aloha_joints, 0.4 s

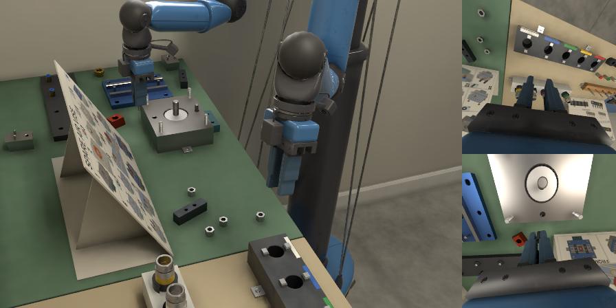R joints -18 -2 108 0 -105 18, 402 -112 967, 1 0 -100, 1 100 0, 9. L joints 43 4 125 0 -114 -43, 366 483 1103, 20 18 -96, -2 98 18, 24. Torso joints 841. Base. Camera 829 1117 1711, -41 -71 -58, -88 47 4
[0.754, 0.073, 2.186, 0.003, -1.990, -0.751, 0.26, -0.315, -0.043, 1.885, -0.007, -1.837, 0.319, 0.09, 0.841, 0.000, 0.000, 0.000]

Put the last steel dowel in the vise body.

[0.753, 0.074, 2.185, 0.003, -1.990, -0.750, 0.26, -0.387, -0.110, 1.916, -0.001, -1.807, 0.392, 0.00, 0.841, 0.000, 0.000, 0.000]
